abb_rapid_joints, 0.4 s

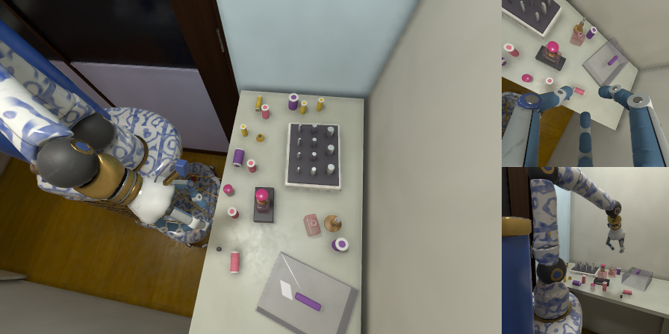R joints 40 -10 -3 121 22 39 36, 407 -244 313, 54 -18 -82, -9 -98 15, 46, tips 0 -31 147, 27 16 146, -27 16 146. Torso joints 526. Base. Camera 578 -327 831, -11 35 -93, 99 3 -10
MoveAbsJ [40.3,-10.3,-2.6,121.5,21.6,38.9,36.2], vmax, fine, tool0;
g_MoveTo 46.1;
Set_thumb [0.0,-30.7,146.9];
Set_index [27.1,15.7,146.3];
Set_middle [-27.0,15.6,146.3];
Set_torso [525.6];
Set_base [0.0,0.0,0.0];

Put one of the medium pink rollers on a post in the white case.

MoveAbsJ [20.1,0.5,3.2,114.2,12.6,28.8,45.8], vmax, fine, tool0;
g_MoveTo 46.5;
Set_index [27.4,15.8,146.4];
Set_middle [-27.4,15.8,146.4];
